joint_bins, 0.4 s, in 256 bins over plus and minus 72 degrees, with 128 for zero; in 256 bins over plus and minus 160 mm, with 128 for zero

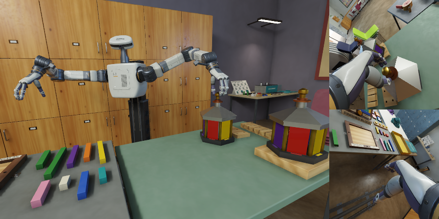R joints 94 57 -80 104 69 -77 47, 601 -270 283, 0 0 -100, 100 0 0, 96, tips 15 -12 123, 21 106 124, 4 106 125, -13 107 122, -28 104 102. L joints 50 131 -69 98 102 -41 20, 260 729 267, -1 -1 -100, -72 -69 1, 45, tips 15 -17 125, 24 -77 125, 6 -77 125, -10 -41 65, -21 -39 59. Torso joints 649. Base. Camera 1164 759 368, -91 -35 -21, -35 94 -4

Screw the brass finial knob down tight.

128 128 128 128 128 128 128 255 128 128 128 128 128 128 128 128 128 128 128 128 128 128 128 109 132 134 135 109 131 178 121 128 128 128 128 128 128 128 128 128 128 129 129 128 128 129 128 128 128 128
